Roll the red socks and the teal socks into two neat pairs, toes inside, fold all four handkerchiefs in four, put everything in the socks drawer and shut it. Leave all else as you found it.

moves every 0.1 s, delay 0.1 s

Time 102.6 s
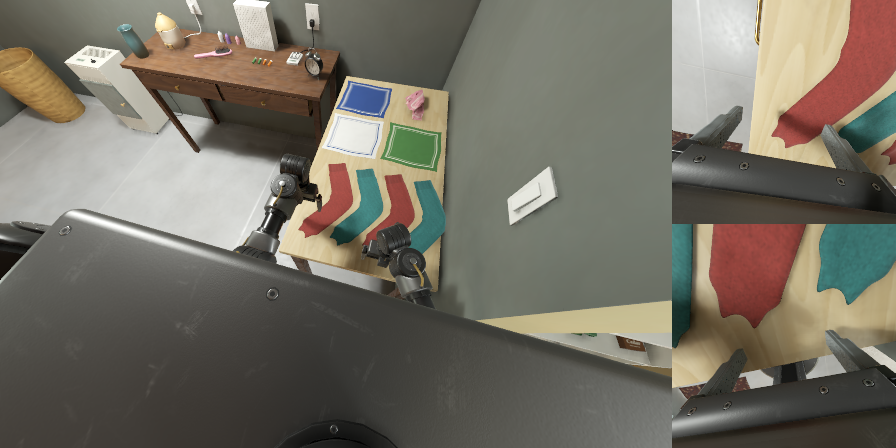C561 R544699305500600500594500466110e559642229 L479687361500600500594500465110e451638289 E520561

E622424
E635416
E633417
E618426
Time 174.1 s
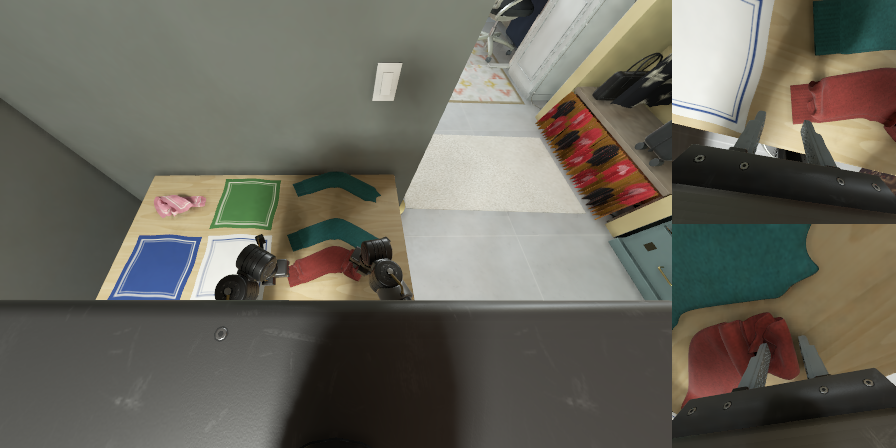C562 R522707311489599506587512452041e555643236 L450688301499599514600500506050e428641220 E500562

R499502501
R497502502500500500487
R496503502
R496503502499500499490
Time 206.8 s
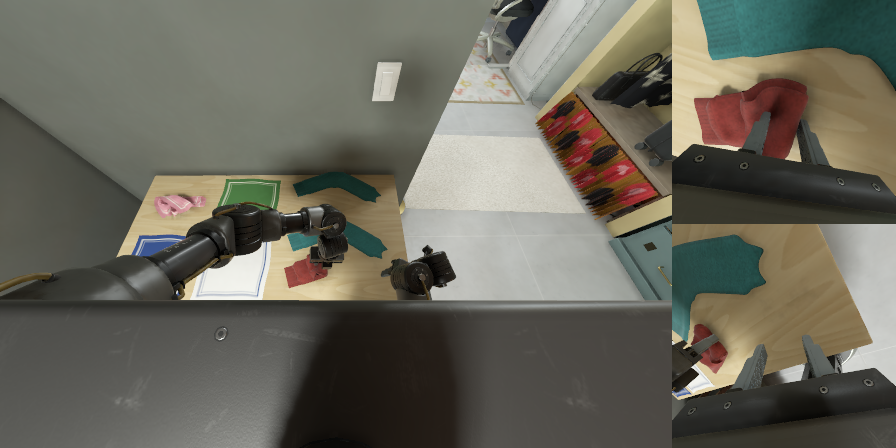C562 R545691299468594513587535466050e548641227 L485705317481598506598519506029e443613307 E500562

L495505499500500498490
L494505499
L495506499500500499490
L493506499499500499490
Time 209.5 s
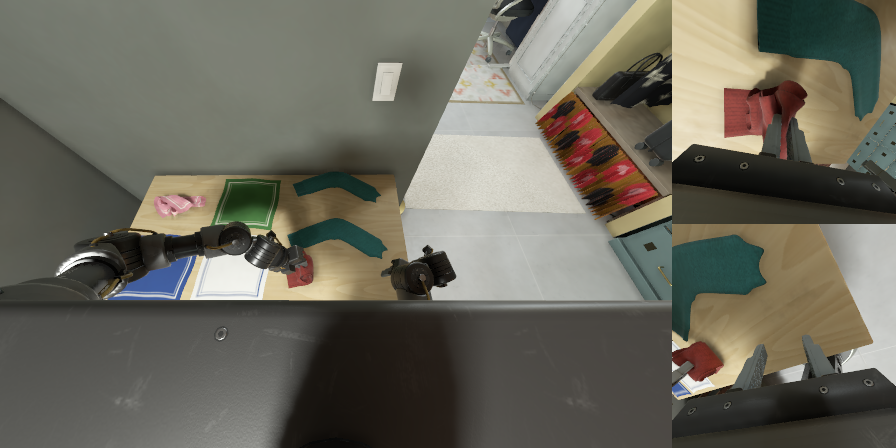C562 R545690299468594513587535466050e549641226 L469694311543589514586455523009e381611285 E500562

L485506494504494485500
L484512493504494484500
L483515494505494484500
L483515494505494485500
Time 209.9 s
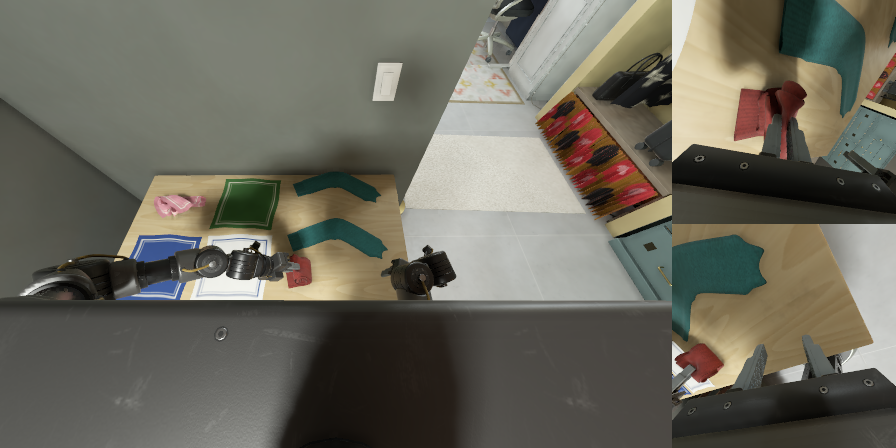C562 R545690299468594513587535466050e549641226 L462698309560577523572436527009e371612270 E500562

L489510496503496490500
hold
hold
hold
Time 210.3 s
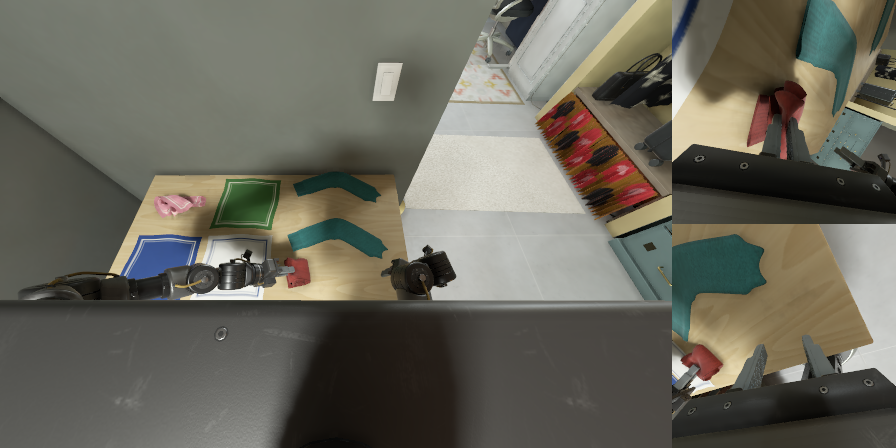C562 R545690299468594513587535466050e549641226 L459700308565571527565429527009e370613265 E500562

hold
hold
hold
hold
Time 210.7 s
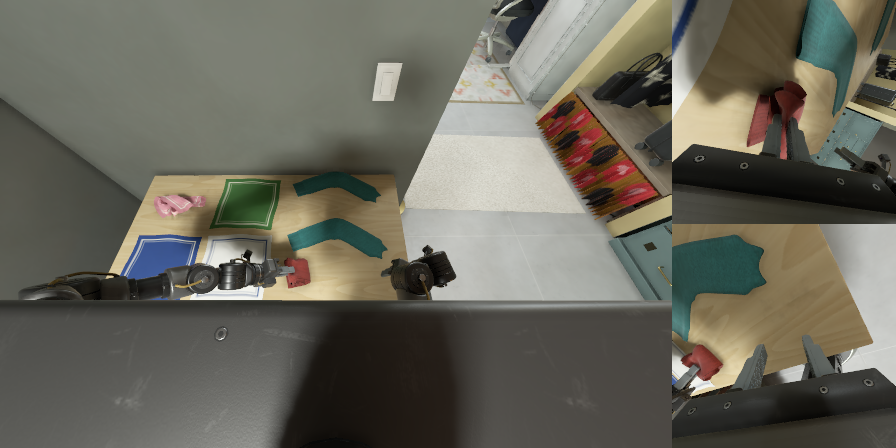C562 R545690299468594513587535466050e549641226 L459700308565571527565429527009e370613265 E500562

L497501499501502499500
L494502498501503497500
L492502497501503497500
L492501496501503498510
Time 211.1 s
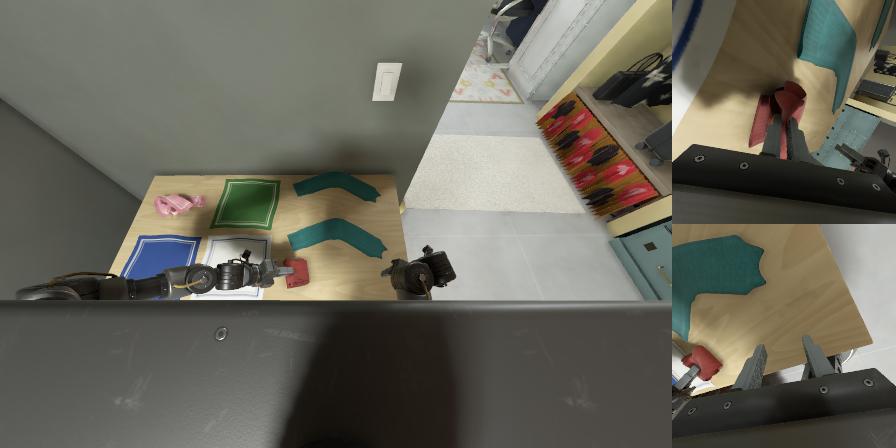C562 R545690299468594513587535466050e549641226 L458701307568569526564428525009e369612265 E500562

L492501497499502502500
L493500497497501508521e496492509
L494498498495500513500
L493497497494500515500
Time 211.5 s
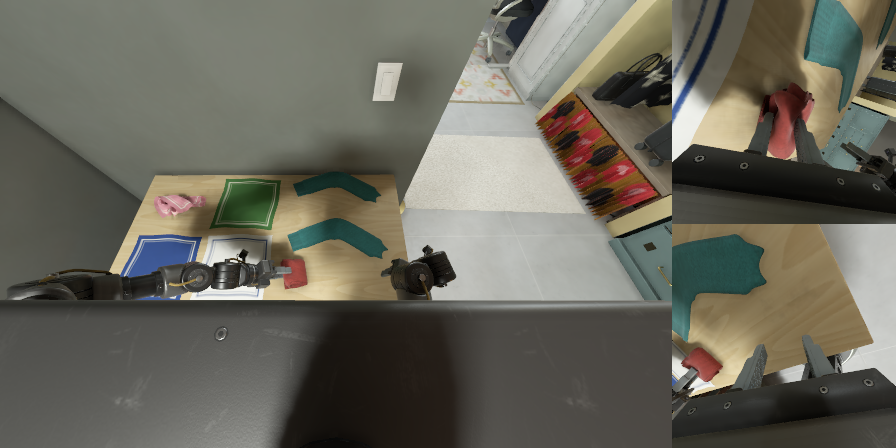C562 R545690299468594513587535466050e549641226 L455701306562575522571434525030e368609267 E500562

L492498497495500514500
L493500497496500513500
L494500497496500512500
L494500498495500512503
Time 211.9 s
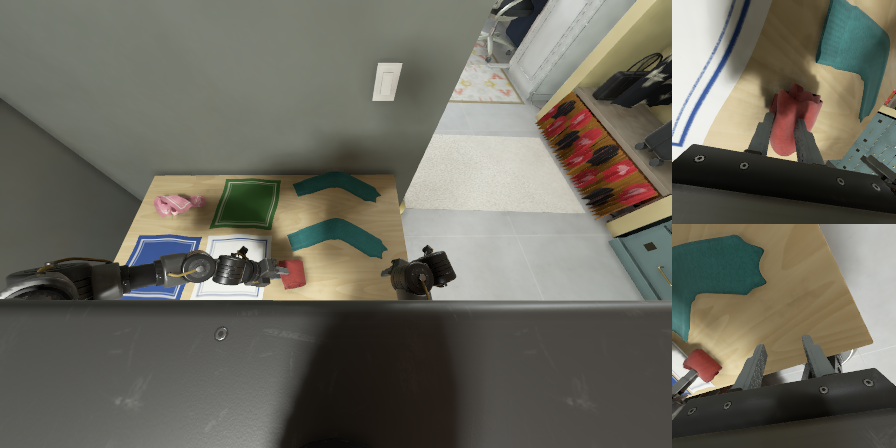C562 R545690299468594513587535466050e549641226 L451700304546587517582451529030e368608272 E500562

L494500498495500512500
L494498498495500513509
L493487497494500514500
L491475500495500515500
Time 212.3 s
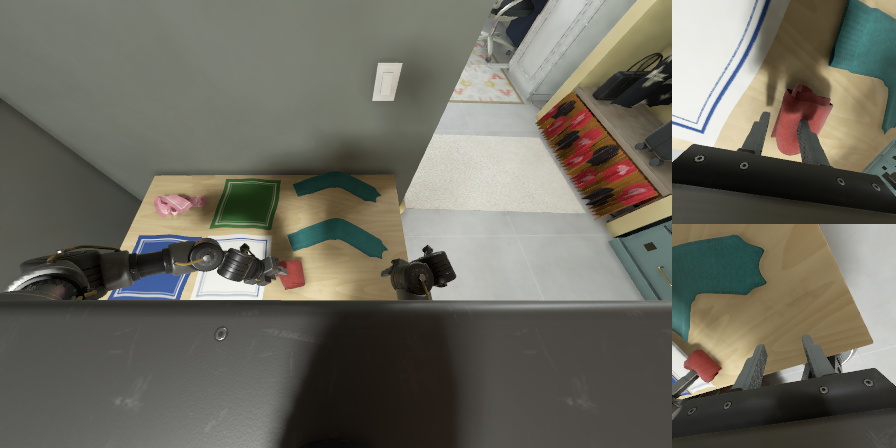C562 R545690299468594513587535466050e549641226 L449699303531594511589467532039e371608277 E500562

L485472515502499509500
L482473530509499501496e483480501
L478475535513498496500e474477489
L479476535513498495500
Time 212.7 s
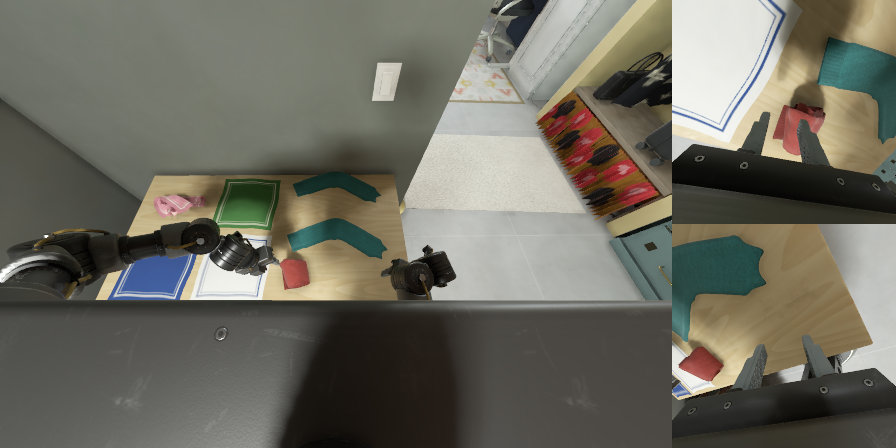C562 R545691299468594513587535466050e548641226 L442688311523596517591473532039e369602283 E500562

L487485523509499496500
L496494509
hold
hold
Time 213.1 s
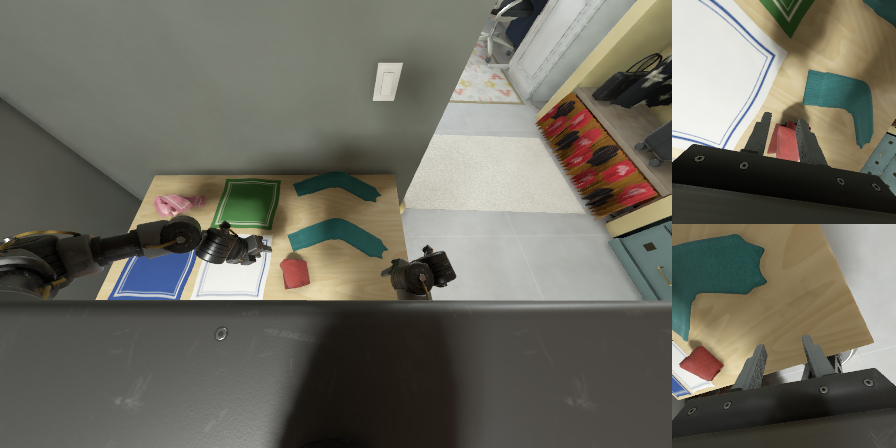C562 R545690299468594513587535466050e549641226 L438683319527593527589466530035e363596279 E500562

hold
hold
hold
hold
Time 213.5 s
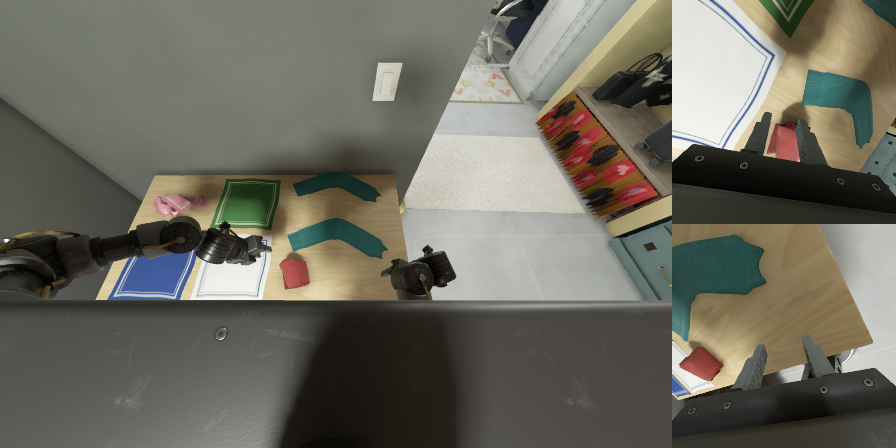C562 R545690299468594513587535466050e549641226 L438683319527592527589466530035e363596279 E500562

hold
hold
R499495521501502497500e505502512 L504496518500499502500
R499490542501503495497e515505528 L507493537500499505500
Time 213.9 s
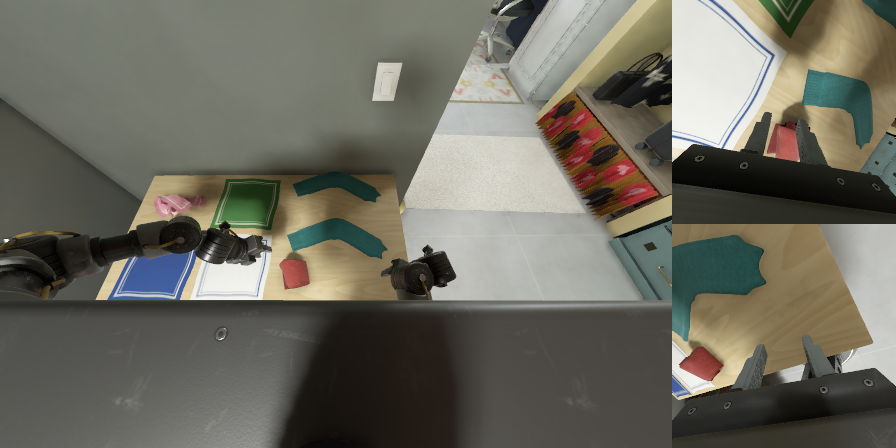C562 R545690302469594514588534465050e550641228 L438683321526593527589466530035e364596281 E500562

R500488553502504494500e524505539 L509492548500499506500
R501488554502504494500e523503544 L510492549500499506500
R500487552502505494500e519500546 L510491547500499505500
R499486549503504494500e514496547 L508491544500499505500
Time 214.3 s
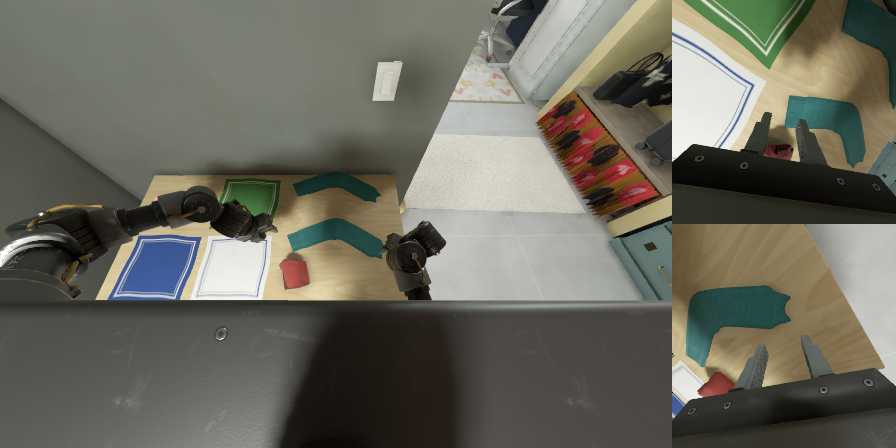C562 R544685323479596517588526460047e559643245 L442679341518594528591473531035e375595295 E500562

R498486549503504494500e508493548 L507491543501498506500
R499486551502504494500e503490548 L508490545501498506500
R499487551502504494500 L509491546500499505500
R500487552503505494497 L510491546500499505500
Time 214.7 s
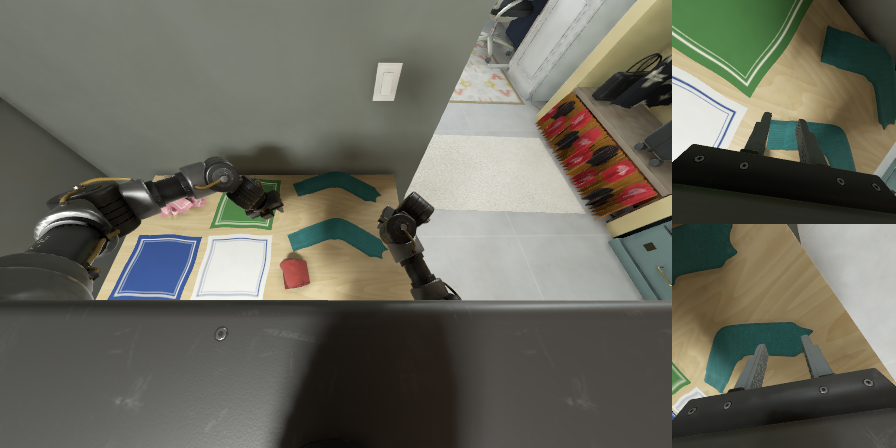C562 R544679345489597521588519456047e561639266 L446675360510595529592480533035e388593308 E500562

R499487550503504494500 L509491544501499506500
R499486550502504493500 L509490545501499506500
R499486549502504493500 L508491544501498505500
R499486550503504494500 L509491545501498505500e544483524
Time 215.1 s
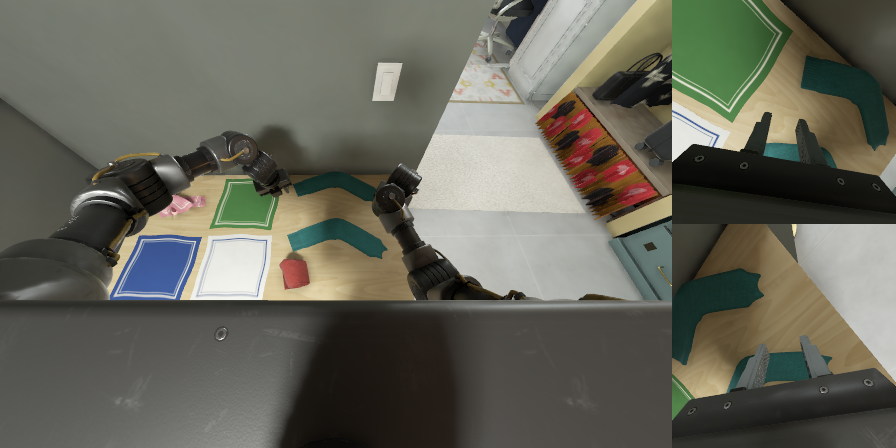C562 R544674366500597524586512451044e556631285 L449672379503596529593487535035e404589319 E500562

R500487550503504494500 L509491546501499506500
R499488548502504494500 L508491544501499506497
R500490536502503495497 L506493532
R499493523502502497500 L504495521501499502500
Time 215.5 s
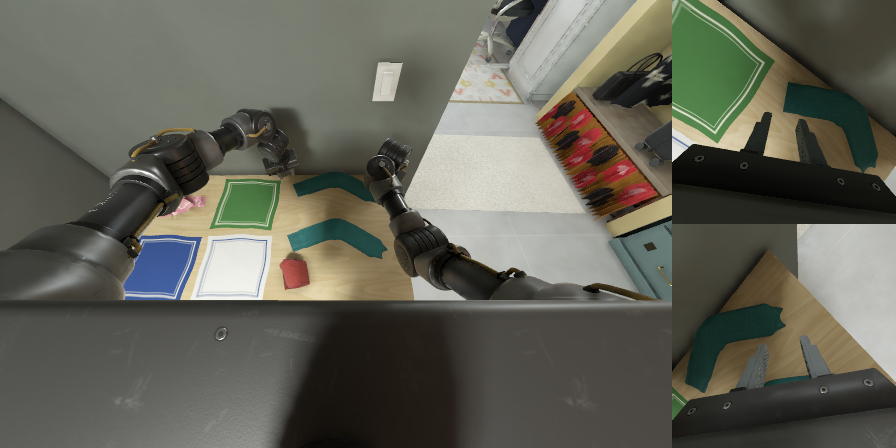C562 R544670385509596526584506447044e547619299 L452669396496596529593493536032e424582326 E500562

R500495515501502498497 L502496514501500502500
R499495514501502498500 L502497513500500502500
R500496515501501498500 L503494518501500502500
R500496516501501498500 L504493520502499502500e548492500
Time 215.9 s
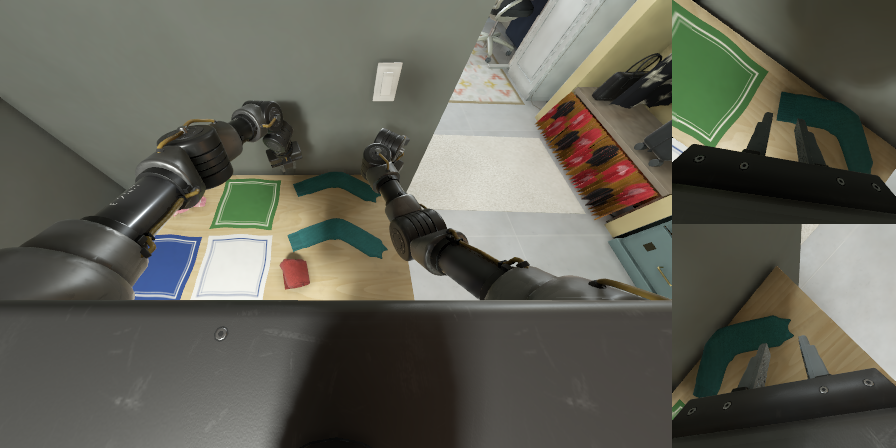C562 R544668392513595527583504445041e545613305 L454667403493595530593495536032e439579328 E500562

R501497512 L503499509500499502500e538495498
R500498505 Le519499498
hold
hold
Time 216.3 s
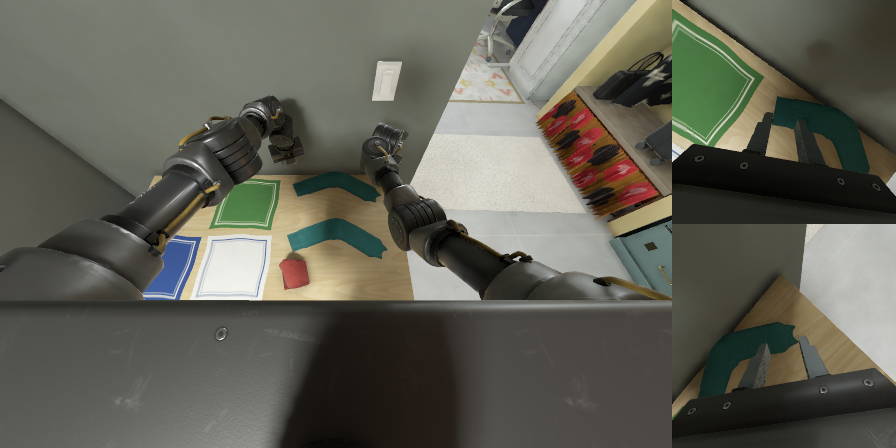C562 R543666395514595528583504444041e543610307 L454666405491595530593497537032e448577328 E500562

hold
hold
hold
R502501499
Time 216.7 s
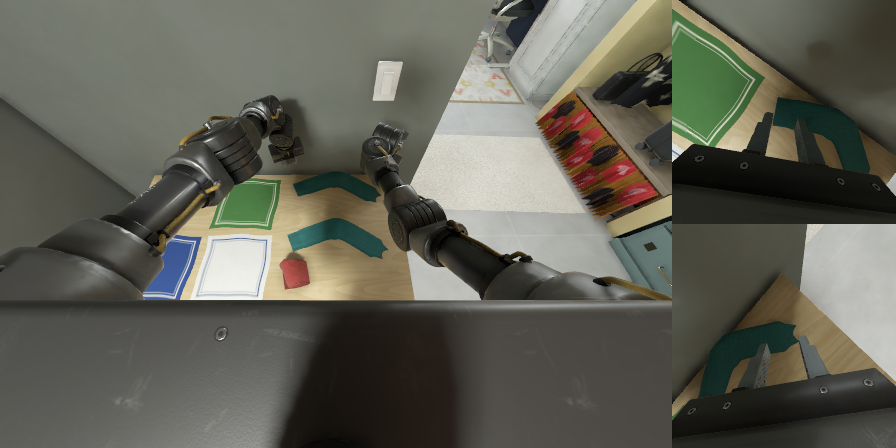C562 R543666395514595528583504444041e543610307 L454667405491595530593497537032e448577328 E500562

L500500500
R501500499
hold
hold
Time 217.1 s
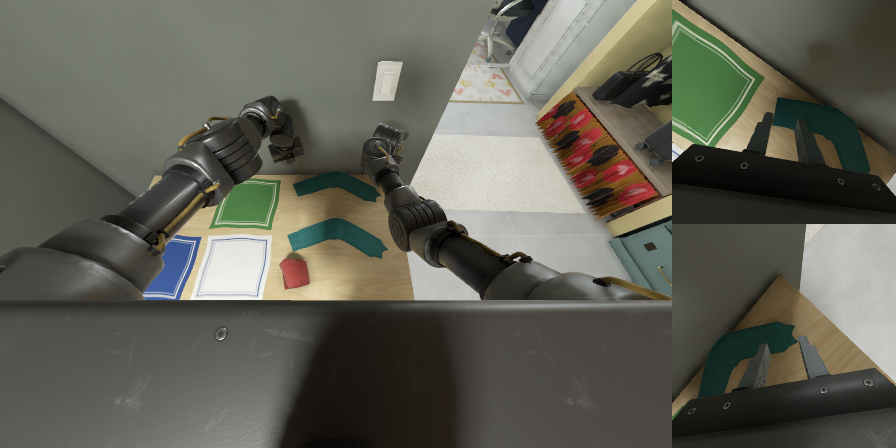C562 R544667394514595528583504444041e544610307 L454667405491595530593497537032e448577328 E500562

hold
R500501500 L500502500
R500507500e498505500 L500507499e500507500
R499514500e498514500 L500514499e501515500
R500521500e499521500 L500521501e500521500
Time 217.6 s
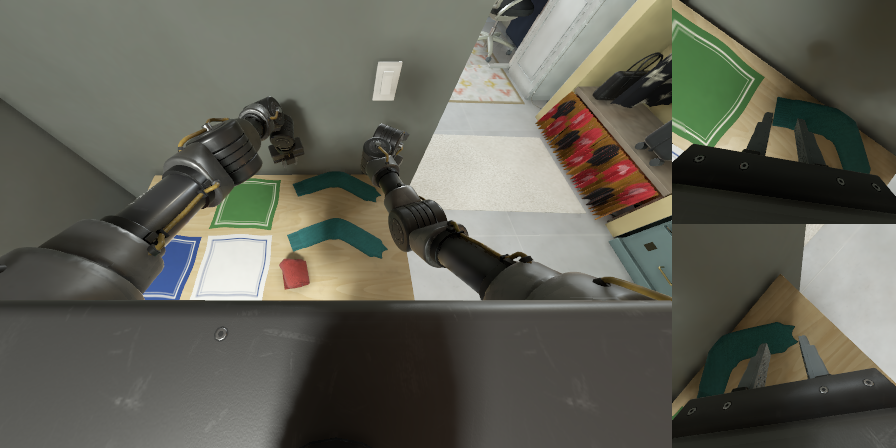C562 R544667395514595528583504444041e543611307 L454667405491595530593497537032e448579328 E500562

R500526501e499523499 L500526501e499525499
R500528500e499523499 L500528500e498526499
R500524499e500523499 L500524500e499524499
R500522500e500522500 L500522500e499522500
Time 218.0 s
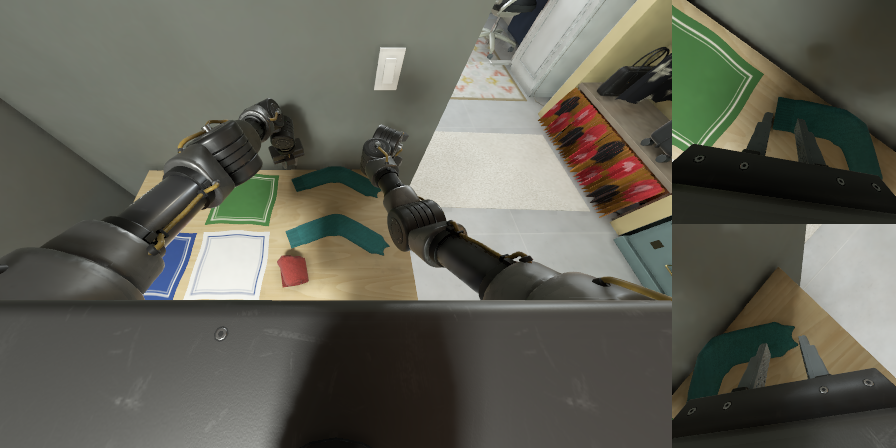C562 R544669394514595527583504444041e543611307 L454669405491595529593497537032e448580327 E500562

R500521500e500522500 L500521500e500522500
R500522500e500522500 L500523500e500523500
R500522500e500522500 L500522501e500522500
R500521500e500522500 L501521500e500521500
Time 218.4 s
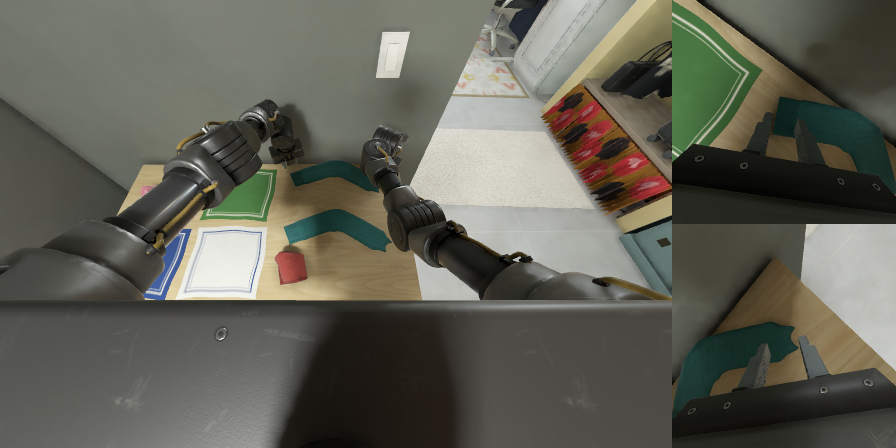C562 R544669395514595528583504444041e543611307 L454669405491595530593497537032e448580327 E500562

R500520500e500522500 L501520500e501521500
R500519500e500522500 L500520499e501521500
R500516500e501522500 L500516499e502518501
R500509500e501515500 L500509500e502511501
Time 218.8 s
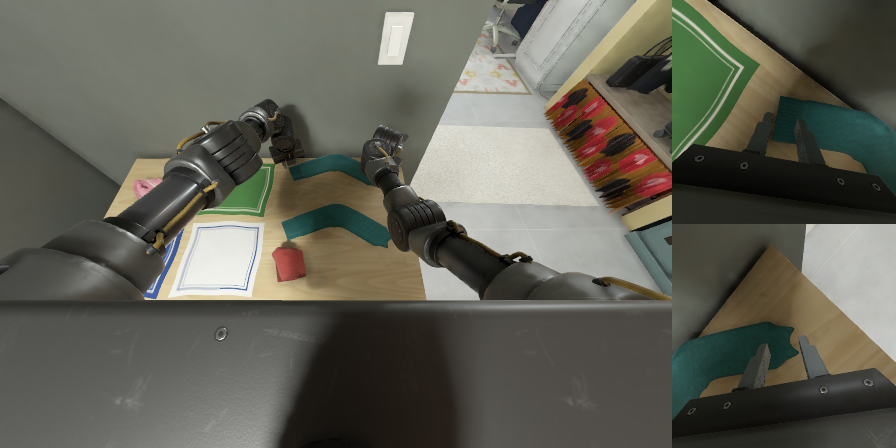C562 R544668395514595528583504444041e543611307 L454668405491595530593497537032e448579328 E500562

hold
hold
hold
R500501499
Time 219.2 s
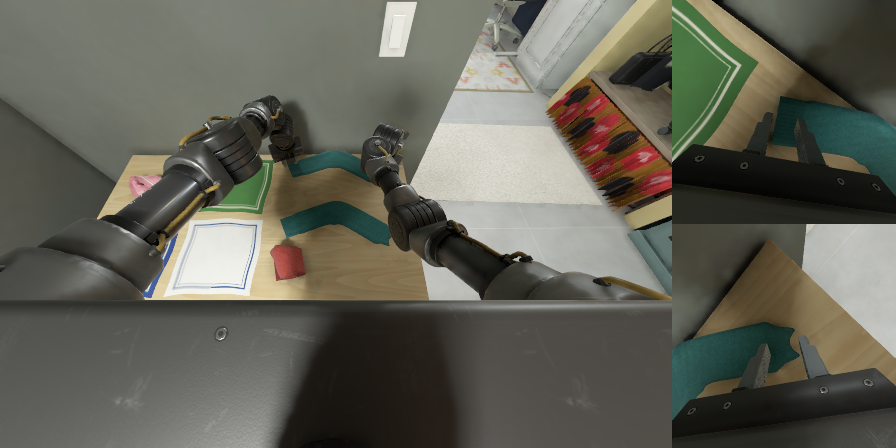C562 R544666395514595528583504444041e543610307 L454667405491595530593497537032e448577328 E500562

hold
R500502500 L500501501
R500506500 L501506500500501500500
R499512500 L500511500e490511498
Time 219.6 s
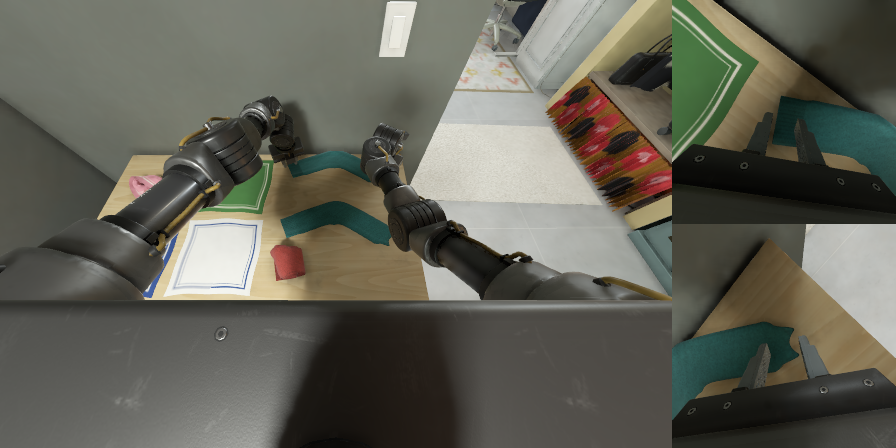C562 R544667395514595528583504444041e543610307 L454667405491595530593497537032e448578327 E500562

R498515500500501500500 L499514501e491513497
R498515501 L498515501e496512496
R499513501 L500514500
R500510499 L500511500
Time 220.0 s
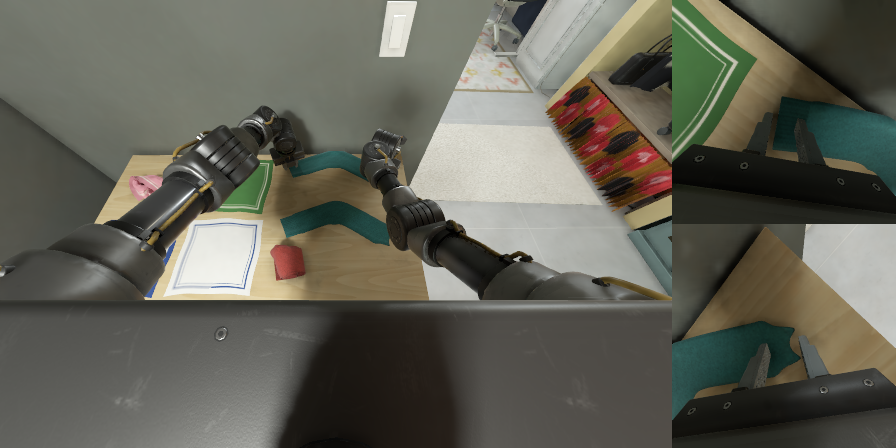C562 R544673395515595527582504443041e542609307 L454673405492595529593497536032e446583326 E500562

R500505499 L501505500
R499502499500500500491 L500502500501499500494
R498502501 L502502501
R497502503500500499483 L503501502500500500487
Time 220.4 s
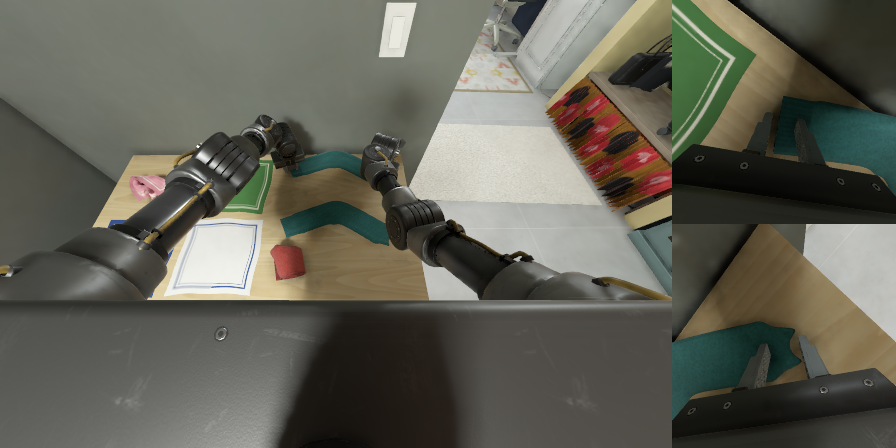C562 R543675395514595528582504444033e542609308 L454675405492595530593496537031e445584326 E500562

R496502503 L504502501
R496502503499500500490 L504502501500500500490e498505498
R495502504 L504502502500500500491e498507497
R496503503500500500494 L503502502500500500495e498506497
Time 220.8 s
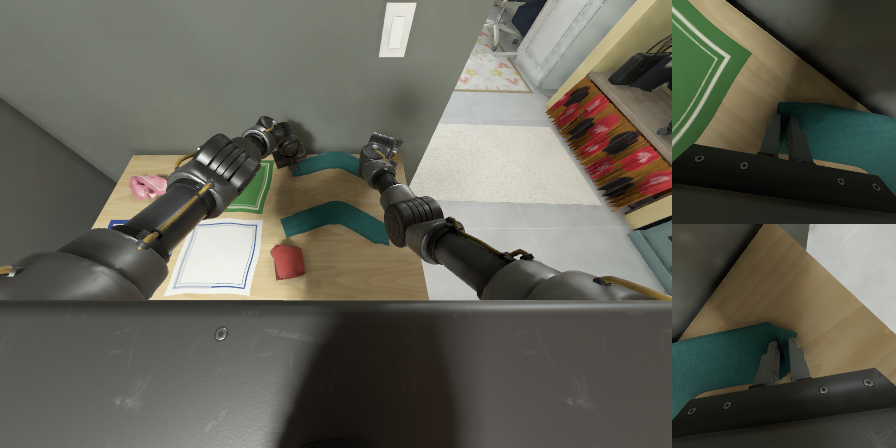C562 R541675397515595528582504443012e541607310 L456675406492595530593496537008e445586325 E500562

R496503503500500500494 L504502502e502504498
R497503502 L504502502e502503498
R498503502 L503502501
hold
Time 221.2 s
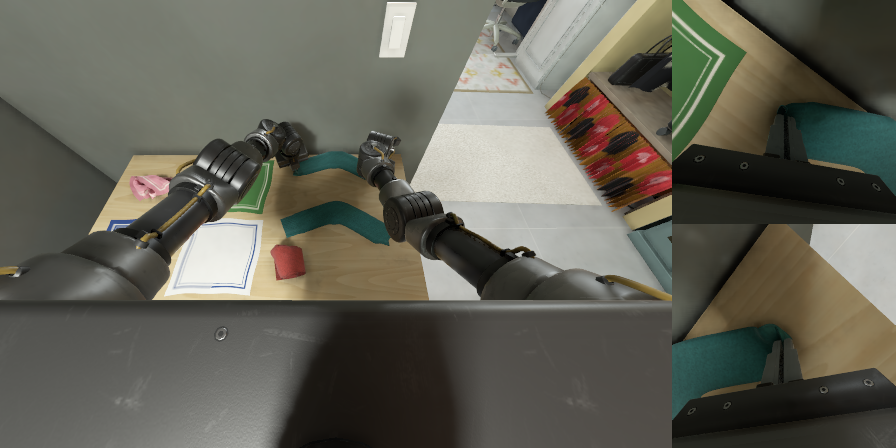C562 R540675398515595528582504443003e540605311 L457675407492595530593496537002e446587325 E500562

hold
hold
R500497499 L501496500e492503499
R500492498 L501491498
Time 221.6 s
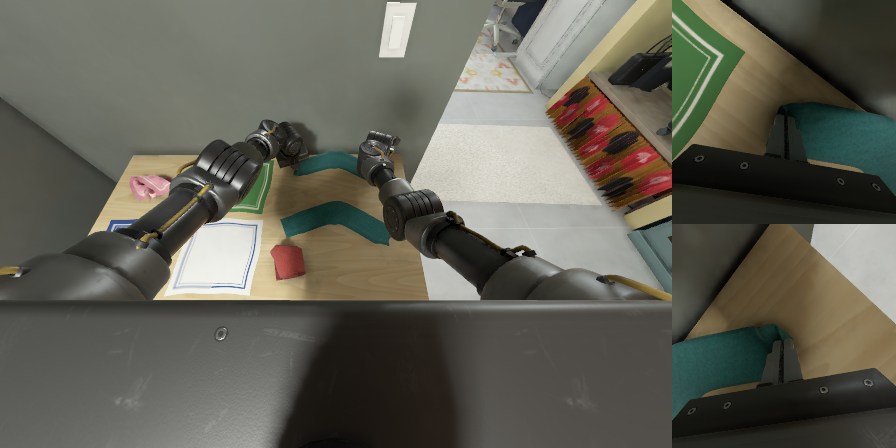C562 R540674397515595528582504443003e540605311 L457674407492595531593496537002e444588324 E500562

R500488497 L500488496
R500487497 L499487495
R500491498 L499491497
R500497499
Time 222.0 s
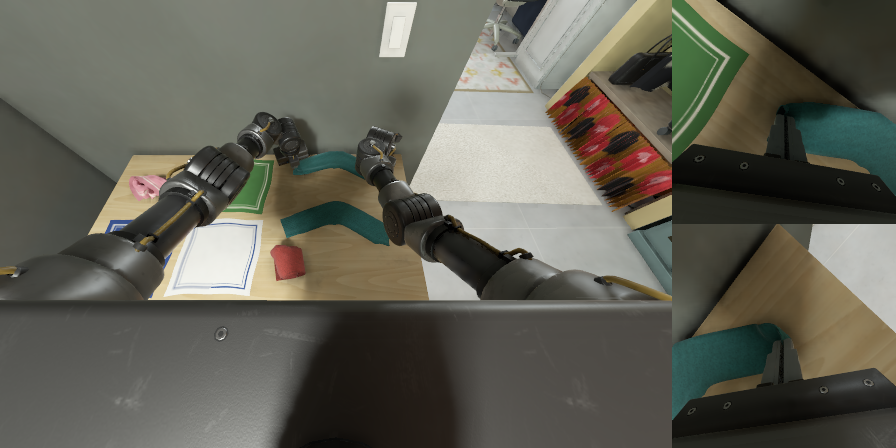C562 R540670396515595528582504443003e540607309 L458669405492595531593496537002e438590324 E500562

L500500500499500500500
hold
hold
hold
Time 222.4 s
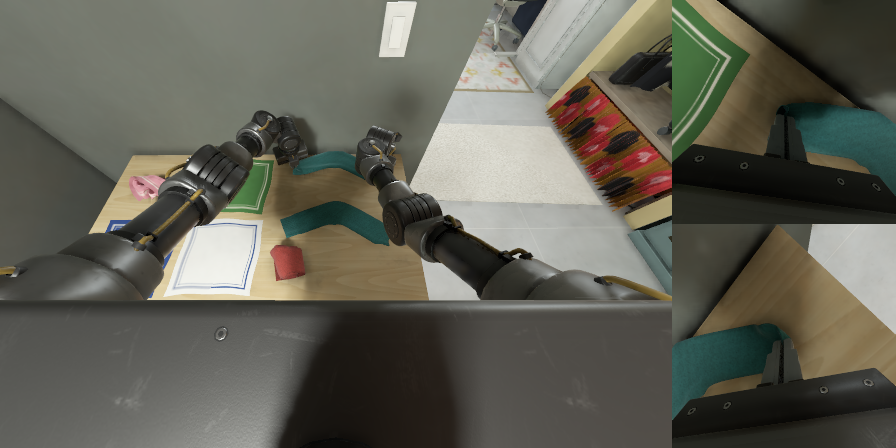C562 R539670396515595527582504443003e540607309 L457670405492595530593496537002e438590324 E500562

hold
hold
R499499500
hold
L499499500
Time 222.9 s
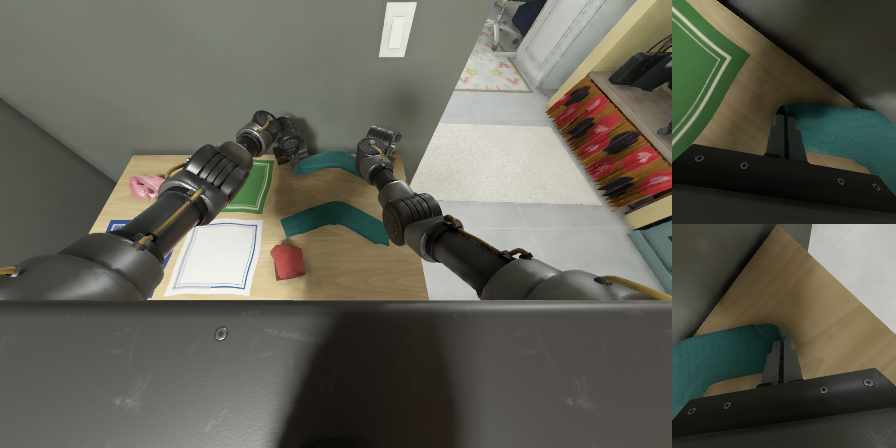C562 R539670396515595527582504443003e540607309 L457670405492595530593496537002e438590324 E500562

hold
hold
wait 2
R500497499e500497500 L500497499e498501498
R500490499e500491500 L500491499e498495498
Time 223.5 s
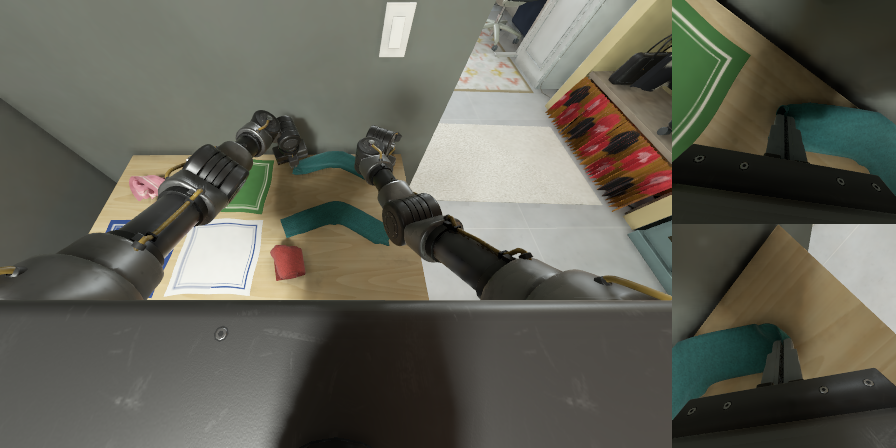C562 R539670396515595527582504443003e540606309 L457669405492595530593496537002e438590323 E500562

R500483500e500483500 L500483499e499485499
R500477500e500478500 L500477499e499479500
R500472499e500477500 L500472499e497478500
R500472499e500478500 L500473500e497478500
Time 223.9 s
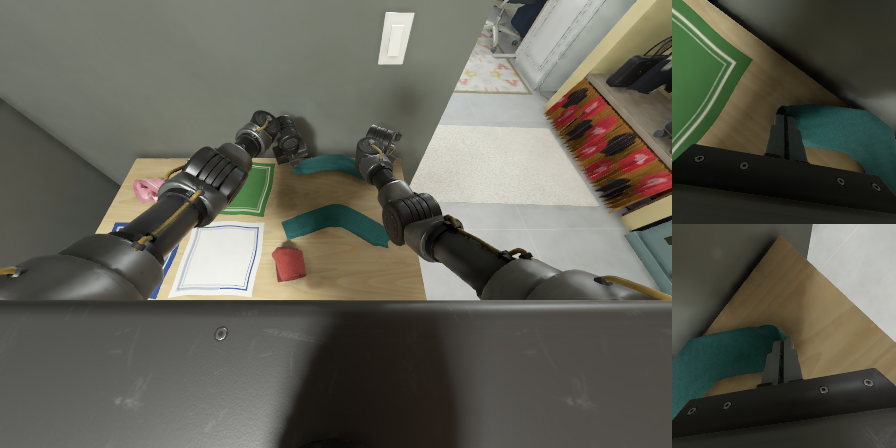C562 R539669396515595528582504443003e540605309 L457669405492595530593496537002e437590323 E500562

R500476500e500479500 L499477500e499478500
R500479500e500479500 L499479500e500479500
R500480500e500479500 L499479499e499479500
R500480499e500479500 L500479499e500479500
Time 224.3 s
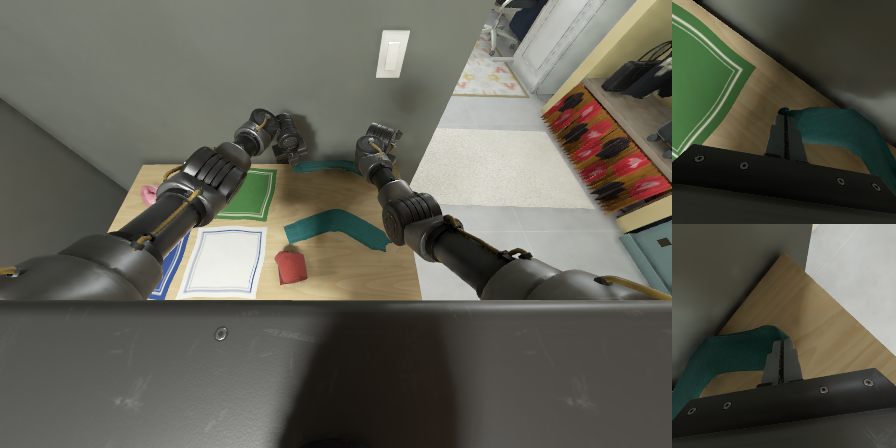C562 R539668396515595527582504443003e540605309 L457668405492595530593496537002e437590323 E500562

R500480499e500479500 L499480499e500479500
R500480499e500479500 L499480498e500479500
R500478499e500479500 L498478498e499478500
R500478499e500479500 L498478499e499478500
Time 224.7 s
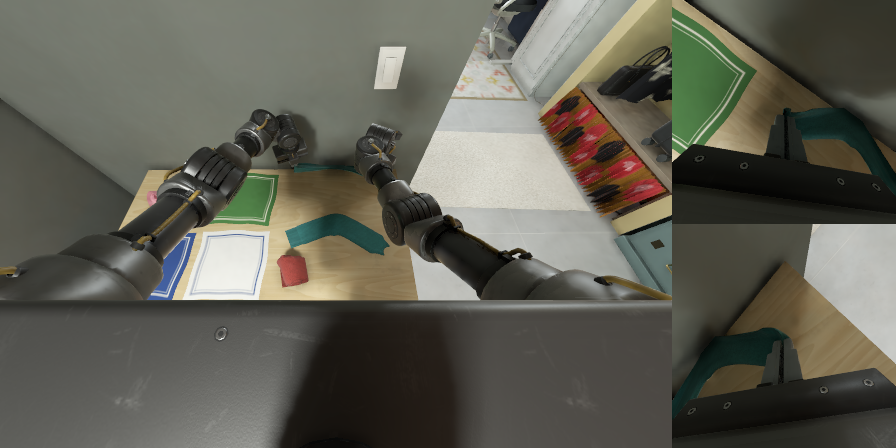C562 R539668396514595527582504443003e540607309 L458668405493595530593496536003e437591323 E500562

R501481499e500479500 L497481499e501479500
R501488498e500483500 L497487497e502483500
L496493497
hold
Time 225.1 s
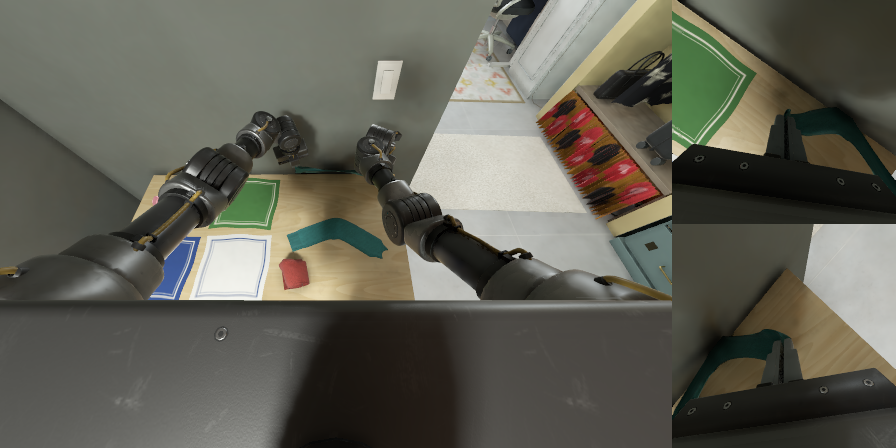C562 R539670396514595527582504444003e539606308 L458670405493595530593495536003e438591322 E500562

hold
hold
hold
R501496484499500499500 L496494484
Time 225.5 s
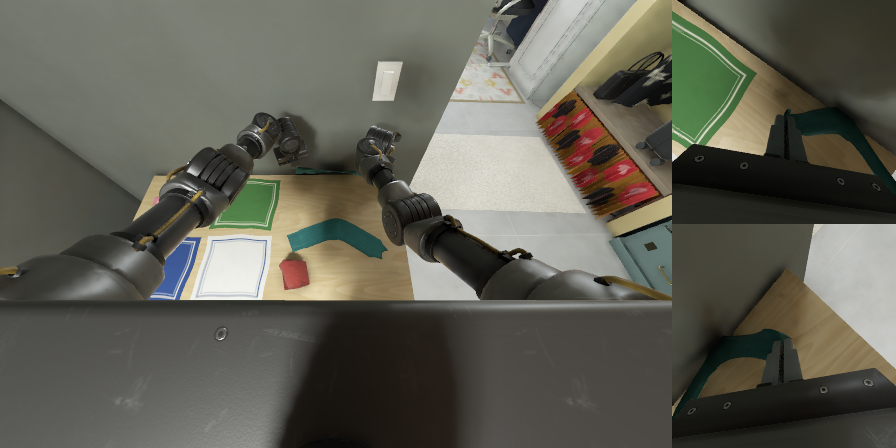C562 R539670396514595527582504444003e539606308 L458671405493595530593495536003e438591322 E500562

R502496471498500499500 L496494470498500502500
R501497463 L493495462497500502500
R501496463498501500500 L493494462497499502500
R502496462497501500500 L492494462497499503500
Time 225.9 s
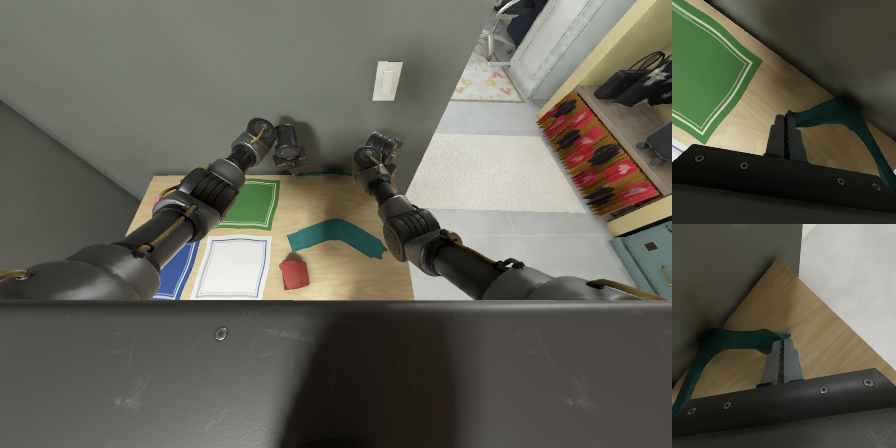C563 R539670384514596525583503444004e542616299 L459671392494596529593495536003e429602314 E500562

R504494461e527517488 L492492460496499503500
R501494460498500499500e537516490 L491491458496499503500
R498497468e532511493 L492492466
R498500485 L498500485498500501500
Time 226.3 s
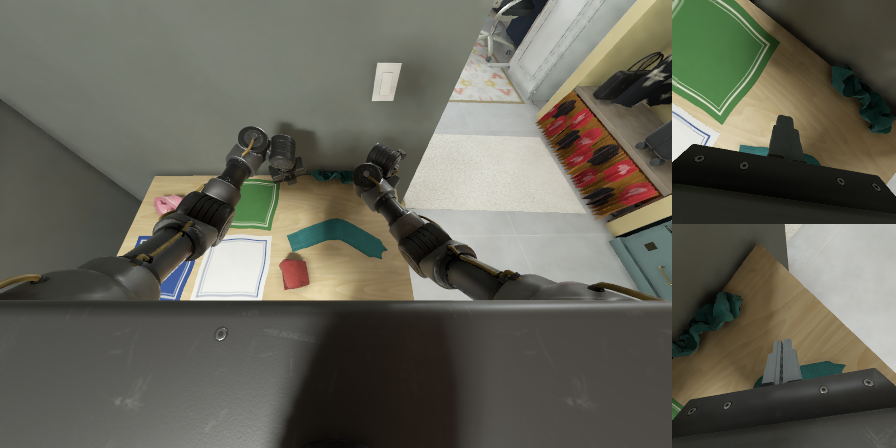C562 R539669373515596524582501443001e551622298 L457669381492596526593498537000e426609311 E500562

hold
R502503504 L502503504
R502501501 L502500501
hold
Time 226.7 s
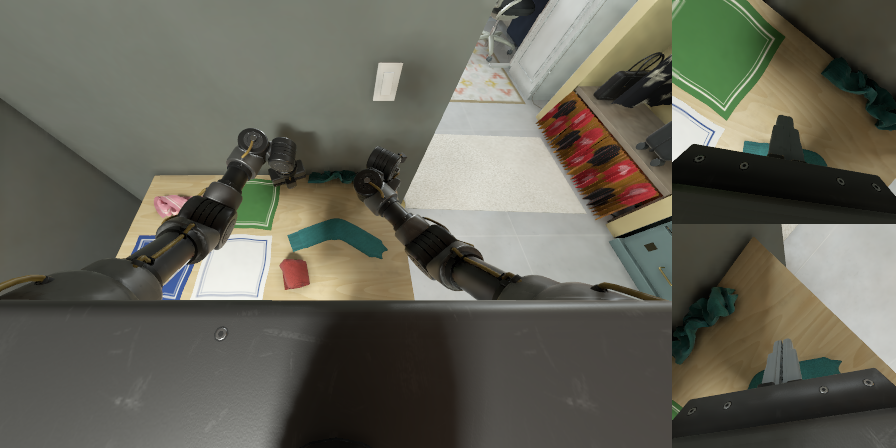C562 R540670370515596522582501443001e556623295 L457670379491597524593499537000e427611308 E500562

hold
R499499499 L499499499
R499501501
hold
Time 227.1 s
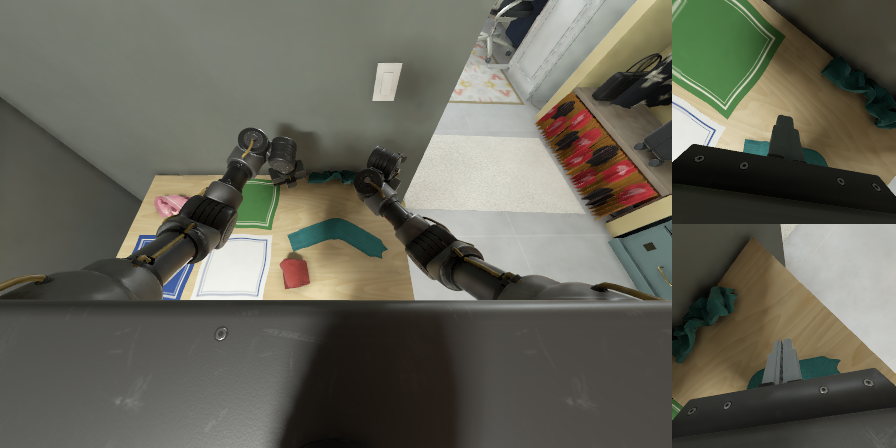C562 R540669371515596522582501443001e556623297 L457669379491596525593499537000e428611310 E500562

L500500500
hold
hold
hold
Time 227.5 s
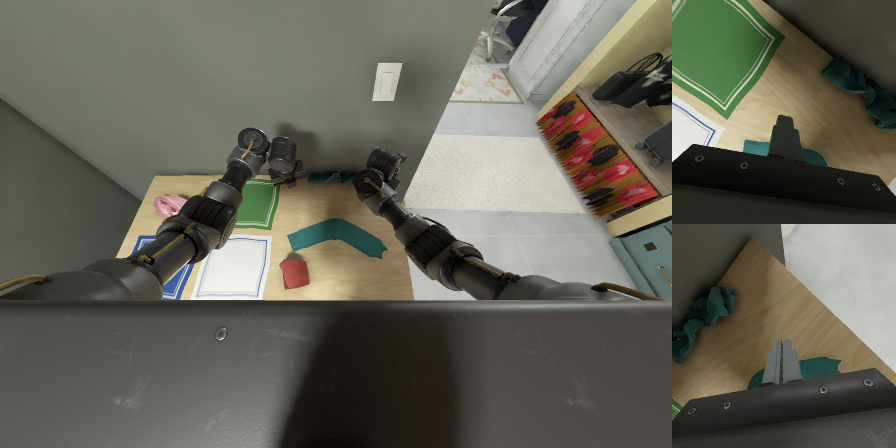C562 R540669371515596522582501443001e556623297 L457669379491596525593499537000e428611310 E500562

hold
hold
hold
B500500495
